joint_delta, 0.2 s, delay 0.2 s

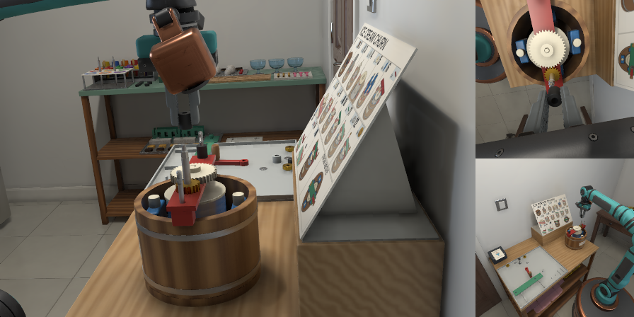R joints -4 -8 93 1 95 74, 567 41 1103, 0 1 -100, 94 35 0, 18. Camera 930 -628 1284, -37 87 -32, 93 37 -7

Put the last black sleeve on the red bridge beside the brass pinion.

R555500545495456445482
